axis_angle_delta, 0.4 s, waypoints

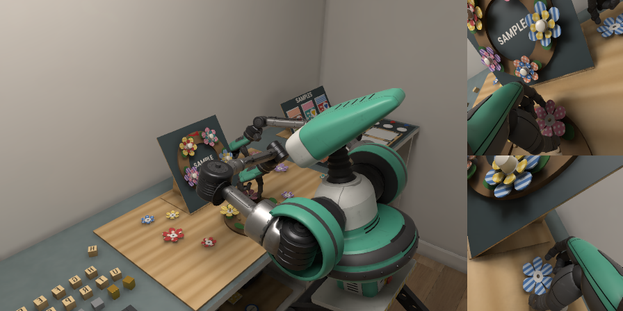R 697 -259 35, 0 0 -100, 76 65 0, 45, tips 15 6 124, 15 88 126, 7 44 74, -10 40 66, -22 39 59. L 491 -98 49, 0 0 -100, -91 -42 0, 36, tips 15 -11 125, 15 -81 126, 6 -43 71, -10 -41 63, -21 -40 57. Base. Camera -290 842 829, 60 -66 -45, -75 -67 -2

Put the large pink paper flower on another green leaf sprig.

right position: 0.1 0.0 -0.9; rotation: 0.00 0.10 1.00 0.7; gripper: 3.9; thumb: 0.0 0.4 0.0; index: 0.0 -0.4 0.0; middle: 0.0 0.0 0.0; ring: 0.0 0.0 0.0; little: 0.0 0.0 0.0
left position: 0.0 0.0 -0.7; gripper: 3.4; middle: 0.0 0.0 0.0; ring: 0.0 0.0 0.0; little: 0.0 0.0 0.0
base: 0.0 0.0 0.0
